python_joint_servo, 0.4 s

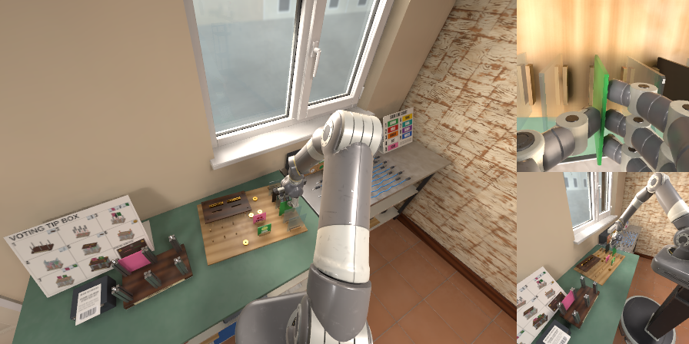R joints 22 48 12 101 -22 32 -21, 633 -111 128, 11 2 -99, 98 19 11, 0, tips 0 -13 175, 30 10 177, 0 9 177, -30 9 178. Torso joints 871. Base. Camera 21 144 963, 71 -11 -70, -15 -99 0
arm.servo_j([0.379, 0.829, 0.215, 1.756, -0.385, 0.553, -0.362])
arm.gripper.move(0.000)
arm.move_thumb(0.000, -0.013, 0.175)
arm.move_index(0.030, 0.010, 0.177)
arm.move_middle(0.000, 0.009, 0.177)
arm.move_ring(-0.030, 0.009, 0.178)
torso.move(0.871)
base.move(0.000, 0.000, 0.000)

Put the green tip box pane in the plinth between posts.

arm.servo_j([0.386, 0.794, 0.224, 1.763, -0.384, 0.586, -0.377])
arm.move_thumb(0.000, 0.008, 0.164)
arm.move_index(0.030, -0.002, 0.172)
arm.move_middle(0.000, -0.002, 0.173)
arm.move_ring(-0.030, -0.003, 0.172)
